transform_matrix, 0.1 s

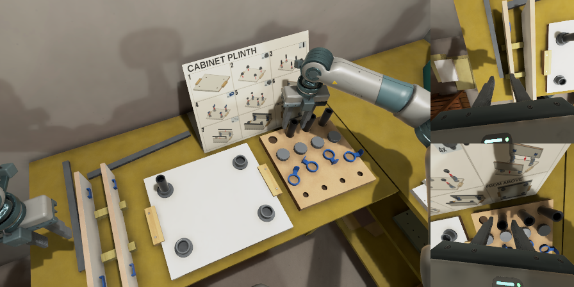R 655 -336 84, 0 0 -100, -34 -94 0, 52. L 532 422 169, 0 0 -100, 0 -100 0, 44. Base. Camera 245 114 817, 50 -19 -84, -37 -93 -1
right matrix: 0.940 -0.341 -0.002 0.655 -0.341 -0.940 0.001 -0.336 -0.002 0.000 -1.000 0.084; gripper: 0.052
left matrix: 1.000 0.001 0.003 0.532 0.001 -1.000 0.000 0.422 0.003 0.000 -1.000 0.169; gripper: 0.044
base: 0.000 0.000 0.000

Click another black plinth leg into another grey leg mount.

right matrix: 0.940 -0.340 0.000 0.655 -0.340 -0.940 0.001 -0.336 0.000 -0.001 -1.000 0.058
